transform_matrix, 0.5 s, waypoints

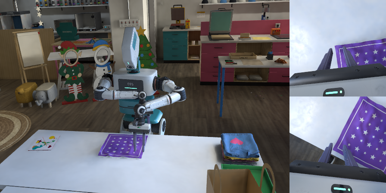R 329 170 811, 27 15 -95, 49 -87 0, 41. L 580 214 817, 18 0 -98, 16 -99 3, 41. Base. Camera 1940 757 1725, -88 -32 -35, -32 95 -4
right matrix: 0.830 0.489 0.269 0.329 0.466 -0.872 0.149 0.170 0.307 0.001 -0.952 0.811; gripper: 0.041
left matrix: 0.971 0.164 0.176 0.580 0.166 -0.986 0.003 0.214 0.175 0.026 -0.984 0.817; gripper: 0.041
base: 0.000 0.000 0.000

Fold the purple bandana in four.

right matrix: 0.829 0.482 0.285 0.328 0.465 -0.876 0.128 0.173 0.311 0.026 -0.950 0.777
left matrix: 0.971 0.162 0.176 0.579 0.164 -0.986 0.002 0.214 0.174 0.027 -0.984 0.775
